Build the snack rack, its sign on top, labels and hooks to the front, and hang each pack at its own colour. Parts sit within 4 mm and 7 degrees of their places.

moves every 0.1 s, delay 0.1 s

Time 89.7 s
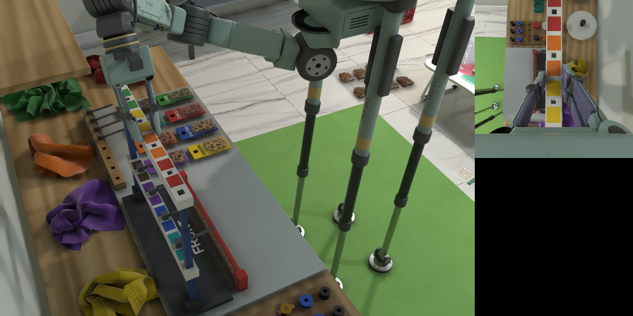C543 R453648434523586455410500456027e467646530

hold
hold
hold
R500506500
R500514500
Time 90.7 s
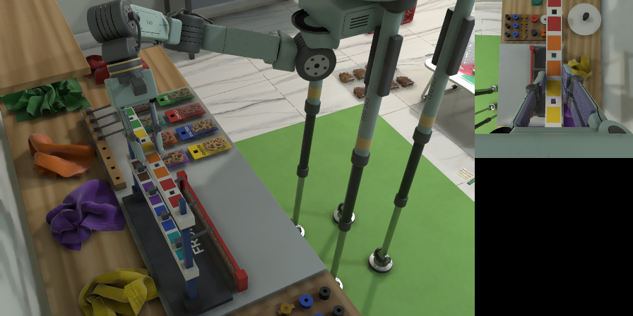C543 R453661434523586455410500456027e463653535

R500508500
R500504500
R500502500500500500514
hold
hold
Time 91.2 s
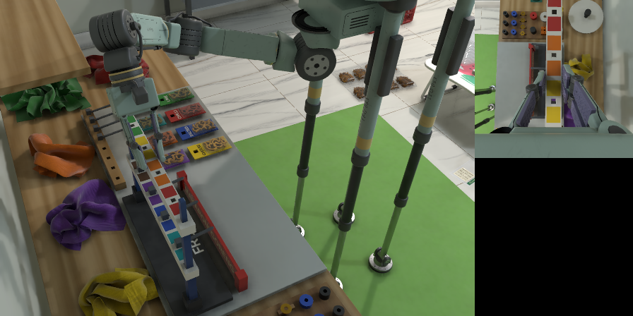C543 R453665434523586455410500456028e462656536

hold
R500500500
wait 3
R500497500
R500494500
R500489501
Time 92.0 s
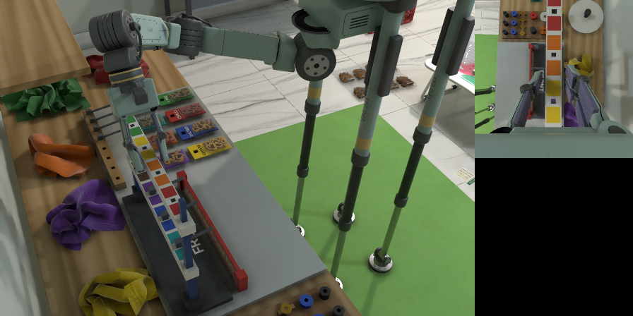C543 R453665434523586455410500456041e462656536

R500485504500501500486
R500482515501505500500
R500482527501509500500e498494523
R500483538501512500500
R499485546501515500500
